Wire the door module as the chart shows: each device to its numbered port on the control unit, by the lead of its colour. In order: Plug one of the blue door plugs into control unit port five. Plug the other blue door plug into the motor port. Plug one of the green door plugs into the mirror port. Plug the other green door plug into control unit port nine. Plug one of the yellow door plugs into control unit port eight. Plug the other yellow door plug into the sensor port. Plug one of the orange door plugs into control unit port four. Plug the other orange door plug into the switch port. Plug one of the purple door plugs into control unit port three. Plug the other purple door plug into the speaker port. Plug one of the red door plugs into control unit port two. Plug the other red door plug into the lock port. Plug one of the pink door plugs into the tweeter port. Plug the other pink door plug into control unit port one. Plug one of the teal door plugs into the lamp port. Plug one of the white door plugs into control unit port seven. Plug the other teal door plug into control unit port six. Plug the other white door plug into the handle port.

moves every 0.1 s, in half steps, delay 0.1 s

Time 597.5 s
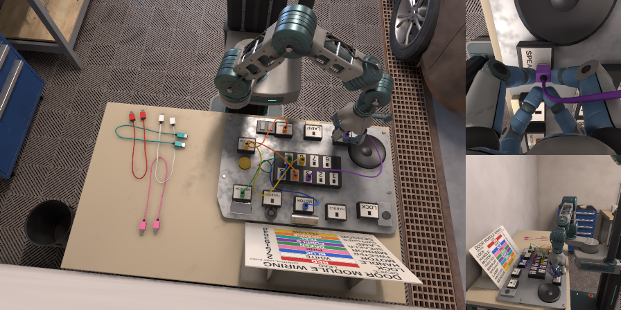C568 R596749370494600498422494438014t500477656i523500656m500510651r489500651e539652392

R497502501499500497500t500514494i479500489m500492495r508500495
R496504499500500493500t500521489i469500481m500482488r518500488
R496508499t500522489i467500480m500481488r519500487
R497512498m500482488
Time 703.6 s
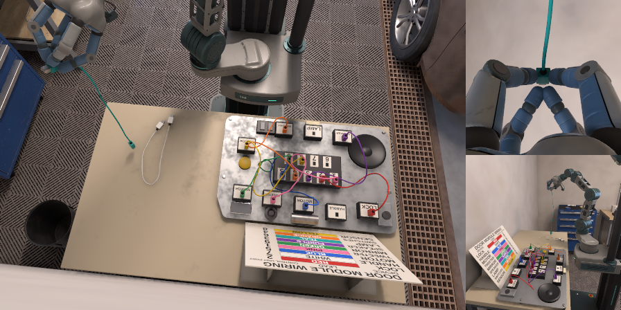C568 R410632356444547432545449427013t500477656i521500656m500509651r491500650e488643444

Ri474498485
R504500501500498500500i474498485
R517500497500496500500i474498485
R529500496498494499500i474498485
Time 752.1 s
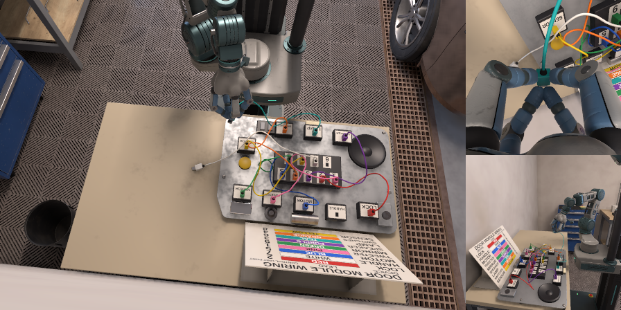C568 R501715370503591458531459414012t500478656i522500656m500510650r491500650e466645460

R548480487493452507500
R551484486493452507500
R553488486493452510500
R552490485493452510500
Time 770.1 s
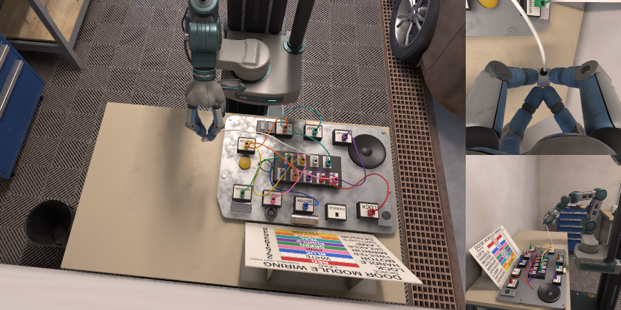C568 R482704351499578438427457447011t500479656i523500657m500509650r490500650e476644463

R517440493477502487500
R526454484482498490500
R536470479487494491500
R543482476491490492500
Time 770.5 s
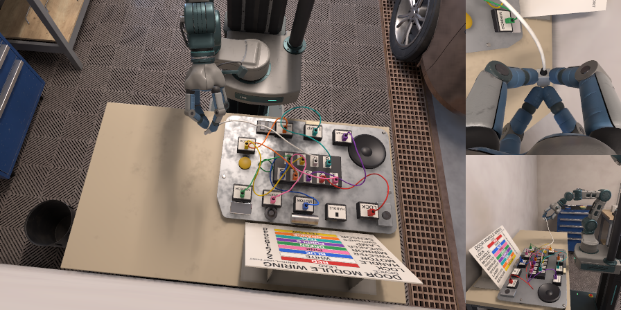C568 R486690350505567426421457455011t500479656i523500657m500509650r490500650e477645469

R547494474497490493500
R548502473500490493500
R548506473502490494500
R547504474502492494500
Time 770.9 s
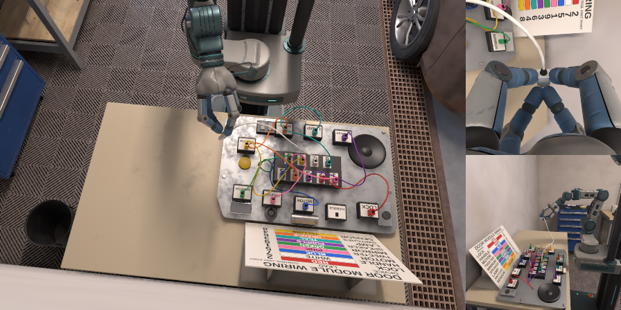C568 R497689343515564425422461451011t500479656i523500657m500509650r490500650e475644462

R547506474502492494500
R547506474502492494500
R547506474503492492500
R547506474506492492500
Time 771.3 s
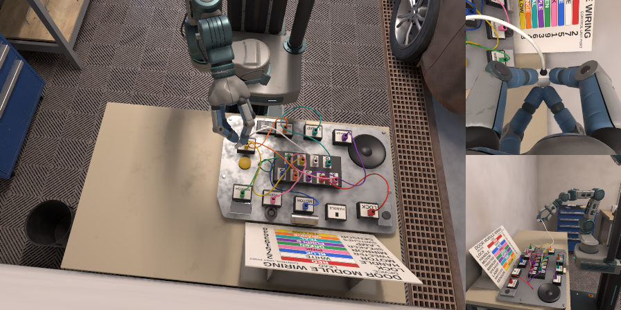C568 R505690338521565427424464446011t500479656i523500657m500509650r490500650e474644456

R547506474509492494500
R548506473509492497500
R549508471511492495500
R549512471511492495500t500516492i472501483
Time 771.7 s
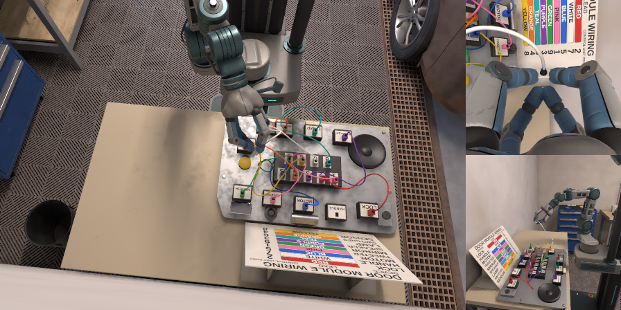C568 R516691333528568432426471440011t500479656i523500657m500509650r490500650e475642446

R551516472512492494500
R554520471513492495500
R555526470516492494500
R557532467517492493500
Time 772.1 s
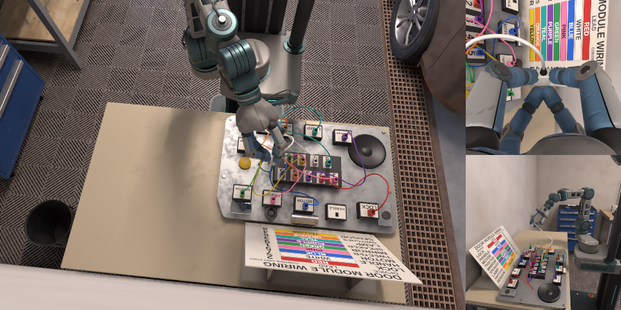C568 R527694327535572440428479433011t500479656i522500657m500509650r490500650e479642433

R561540464518494491500
R567546463521494490500
R572552462522494489500
R576556457525494485500
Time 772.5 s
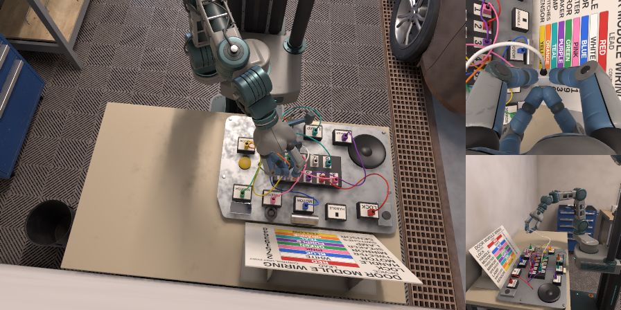C568 R542704319543578455431496427011t500479656i522500657m500509650r490500650e486644410

R582564452528494480500e537540382
R586574450532496478500
R581588454534496475500
R574596459534498472500
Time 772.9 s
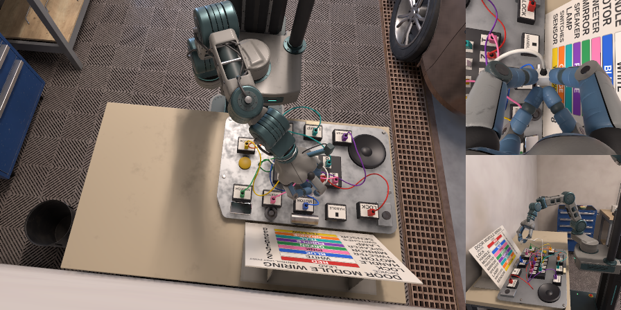C568 R559718309555580474435521427011t500479656i522500657m500509650r490500650e495654384

R553598469530500477500
R534588479526502484500t500518491i472500484m500488493r513500493
R518564488517502490500
R510540492509500494500
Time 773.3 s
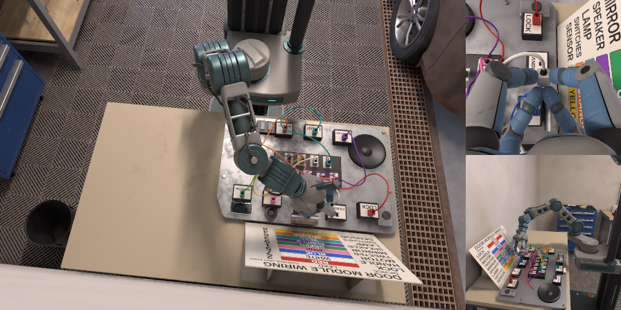C568 R570736304565575490439543433011t500479656i522500657m500509650r490500650e499663368

R504518498
hold
Rt500519491m500487492r513500492
hold
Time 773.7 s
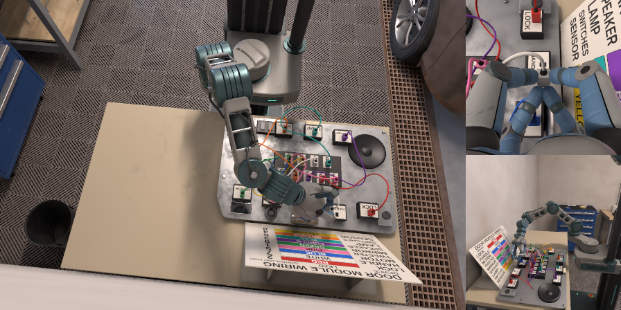C568 R571741303567574493441547435011t500479656i523500657m500509651r490500651e500667364

hold
R513500499t500517491i474500485m500489493r511500493
R527500499499502502500t500516492i475500487m500491494r509500494
R540502498499504502500t500515493i477500488m500492495r508500495e523508499
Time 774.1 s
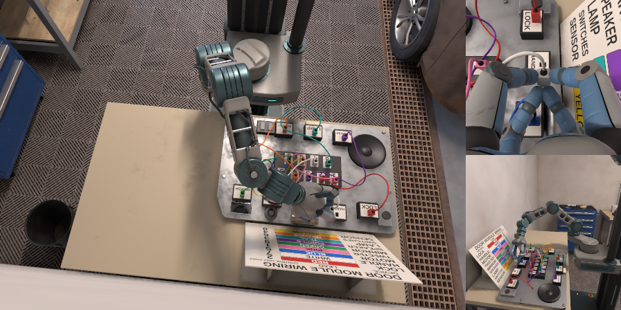C568 R573741303567574493440547435011t500479656i523500657m500509651r490500651e501667364

R544504499499504502500t500514494i478500489m500493496r507500496
R540510498499504502500
R536518498497504501500i479500490m500494497r506500497
R520524499t500514494
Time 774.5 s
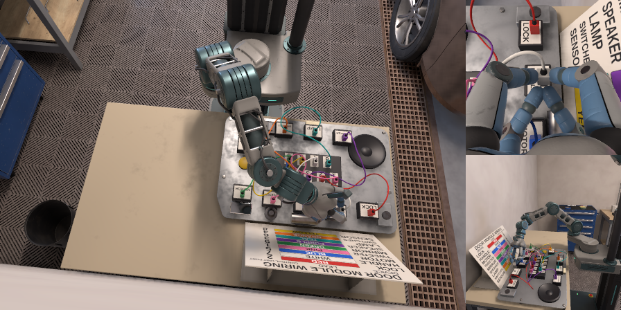C568 R580742303566575491438546436012t500479657i523500657m500509651r490500651e505668363

R504526501
R498524499500502500500
R500520500
R500514500
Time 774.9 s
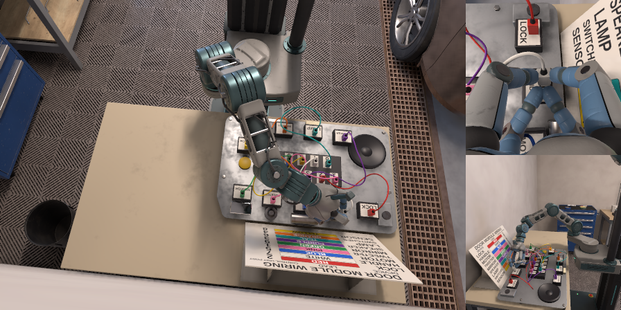C568 R583748302566575489437546437011t500479657i524500657m500510652r489500652e508670363

R499512502
R498512499
R500510500
R500506500
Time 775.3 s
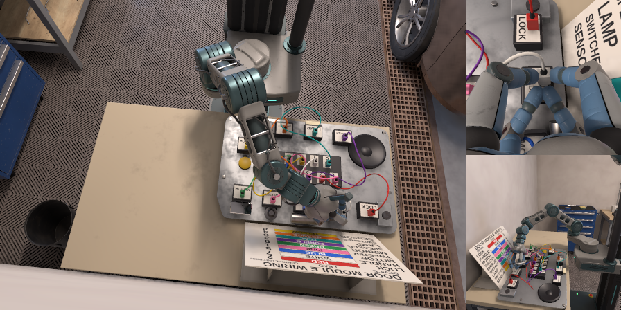C568 R583750303566575489437546437012t500479657i524500657m500510652r489500652e508671362

R498506499501500503500
R496504499502502511500
R496502499504502522500
R497500501506502531500
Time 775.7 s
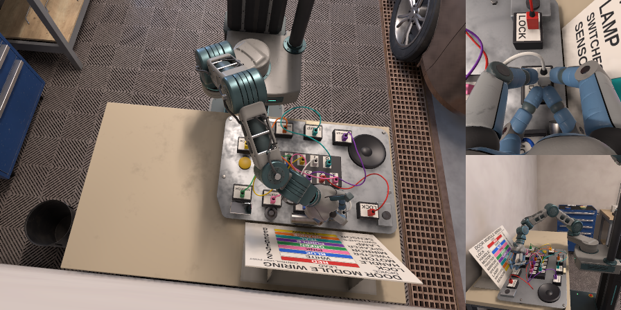C568 R583751303564576489436544437012t500479657i524500657m500510652r489500652e509670362

R497500498505500535500
R496498499505502538500
R493498500506502541500
R497496501508502542500
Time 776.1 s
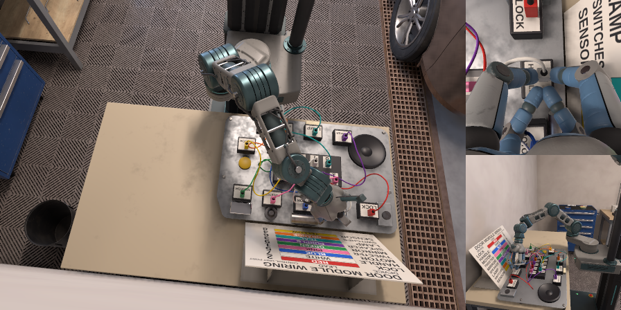C568 R582750303542590492426529439011t500480657i524500658m500510652r489500652e518667362

R498496499506502543500
R501496498506502543500
R501496498507502546500
R502496497506502548500
